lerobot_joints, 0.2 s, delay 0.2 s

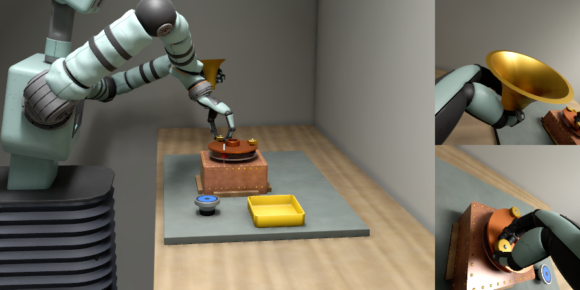R joints 137 41 -114 112 -119 92 -77, 493 -73 980, 0 0 -100, 80 -61 0, 18, tips 14 25 104, 21 54 105, 5 57 104. L joints 17 74 14 106 139 -57 51, 498 305 1078, 0 -95 -31, -100 0 0, 28, tips 13 -18 104, 20 -59 105, 5 -60 105. Torso joints 187. Base. Camera 349 -1661 1363, 8 97 -25, 100 -9 -1
{"right_j1.pos": 137.3, "right_j2.pos": 41.3, "right_j3.pos": -113.5, "right_j4.pos": 112.1, "right_j5.pos": -118.7, "right_j6.pos": 91.5, "right_j7.pos": -77.3, "right_grip.pos": 22, "right_thumb_x.pos": 14.2, "right_thumb_y.pos": 25.2, "right_thumb_z.pos": 103.7, "right_index_x.pos": 20.7, "right_index_y.pos": 54.1, "right_index_z.pos": 105.0, "right_middle_x.pos": 5.4, "right_middle_y.pos": 56.9, "right_middle_z.pos": 104.5, "left_j1.pos": 17.1, "left_j2.pos": 74.1, "left_j3.pos": 13.8, "left_j4.pos": 106.4, "left_j5.pos": 139.4, "left_j6.pos": -57.2, "left_j7.pos": 51.2, "left_grip.pos": 35, "left_thumb_x.pos": 12.8, "left_thumb_y.pos": -18.4, "left_thumb_z.pos": 104.2, "left_index_x.pos": 19.7, "left_index_y.pos": -58.7, "left_index_z.pos": 105.3, "left_middle_x.pos": 5.1, "left_middle_y.pos": -59.6, "left_middle_z.pos": 105.0, "t1.pos": 186.6, "forward.pos": 0.0, "left.pos": 0.0, "turn_left.pos": 0.0}

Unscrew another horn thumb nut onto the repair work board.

{"right_j1.pos": 132.3, "right_j2.pos": 59.9, "right_j3.pos": -112.7, "right_j4.pos": 123.0, "right_j5.pos": -124.8, "right_j6.pos": 56.8, "right_j7.pos": -110.7, "right_grip.pos": 3, "right_thumb_x.pos": 11.6, "right_thumb_y.pos": 41.8, "right_thumb_z.pos": 97.8, "right_index_x.pos": 18.1, "right_index_y.pos": 43.8, "right_index_z.pos": 102.1, "right_middle_x.pos": 5.4, "right_middle_y.pos": 52.0, "right_middle_z.pos": 102.9, "left_j1.pos": 17.3, "left_j2.pos": 74.2, "left_j3.pos": 13.5, "left_j4.pos": 106.3, "left_j5.pos": 139.3, "left_j6.pos": -57.1, "left_j7.pos": 51.3, "left_grip.pos": 17, "left_thumb_x.pos": 14.6, "left_thumb_y.pos": -31.5, "left_thumb_z.pos": 101.1, "left_index_x.pos": 19.1, "left_index_y.pos": -51.6, "left_index_z.pos": 104.0, "left_middle_x.pos": 4.7, "left_middle_y.pos": -54.0, "left_middle_z.pos": 103.3, "t1.pos": 186.7, "forward.pos": 0.1, "left.pos": -0.1, "turn_left.pos": 0.0}
